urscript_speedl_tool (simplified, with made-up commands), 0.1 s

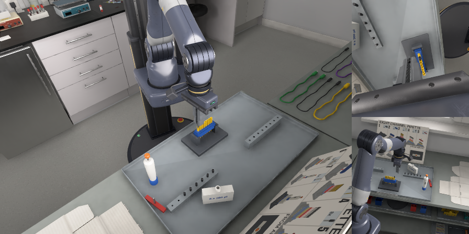R 33 523 545, -1 100 0, -63 0 78, 6. Base. Camera 669, -5 68 73, 100 8 0

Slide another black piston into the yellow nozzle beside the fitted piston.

speedl(in_tool([-0.094, 0.062, 0.009, 0.00, 0.00, 0.00]), a=5)
rq_move(255)
set_base([0.000, 0.000, 0.00])
